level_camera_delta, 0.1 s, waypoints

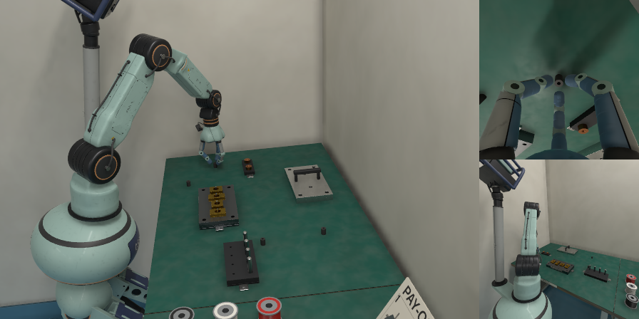R -156 785 1691, 0 100 -1, 98 0 18, 23, tips 0 -19 146, 17 10 146, -17 10 147. Base. Camera 817, -3 42 91, 100 7 0

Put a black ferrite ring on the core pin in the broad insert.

R500507500500500500498t500502500i498499500m502499500 B500500500
